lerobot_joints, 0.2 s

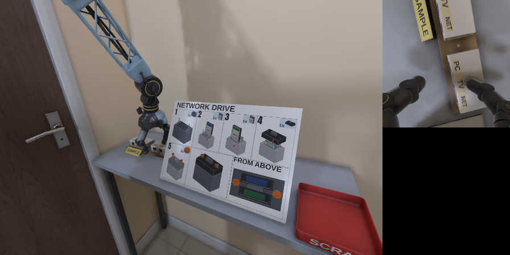R joints -9 54 -13 95 43 31 -12, 810 34 66, 15 17 -97, 91 -41 7, 71, tips 0 -48 176, 30 124 157, 0 46 178, -30 125 157. Torso joints 615. Camera 230 -400 412, 85 37 -37, 37 -93 -8
{"j1.pos": -8.5, "j2.pos": 53.8, "j3.pos": -13.5, "j4.pos": 94.6, "j5.pos": 43.5, "j6.pos": 30.6, "j7.pos": -12.3, "grip.pos": 46, "thumb_x.pos": 0.0, "thumb_y.pos": -48.2, "thumb_z.pos": 175.8, "index_x.pos": 30.3, "index_y.pos": 124.4, "index_z.pos": 157.0, "middle_x.pos": 0.0, "middle_y.pos": 45.9, "middle_z.pos": 178.1, "ring_x.pos": -30.3, "ring_y.pos": 124.8, "ring_z.pos": 156.9, "t1.pos": 614.6}

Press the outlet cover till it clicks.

{"j1.pos": -8.2, "j2.pos": 54.9, "j3.pos": -13.0, "j4.pos": 94.0, "j5.pos": 43.6, "j6.pos": 30.1, "j7.pos": -12.6, "grip.pos": 46, "thumb_x.pos": 0.0, "thumb_y.pos": -48.7, "thumb_z.pos": 176.1, "index_x.pos": 30.3, "index_y.pos": 124.6, "index_z.pos": 157.2, "middle_x.pos": 0.0, "middle_y.pos": 46.2, "middle_z.pos": 178.6, "ring_x.pos": -30.3, "ring_y.pos": 124.8, "ring_z.pos": 157.0, "t1.pos": 614.5}
